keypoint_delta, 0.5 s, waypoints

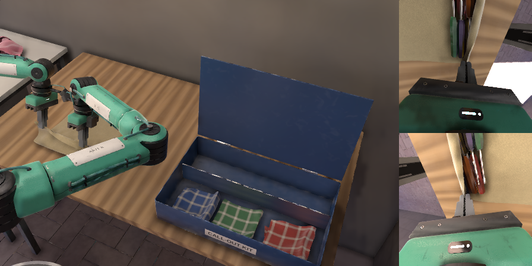R -410 974 963, -14 94 -32, 39 35 85, 2. L -576 964 1049, -14 93 -33, -40 -36 -85, 2. Base. Camera 1041, 0 69 72, 100 -1 0

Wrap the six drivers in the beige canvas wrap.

R522522546486481471481483461 L523528550487481471482484461 B500500500
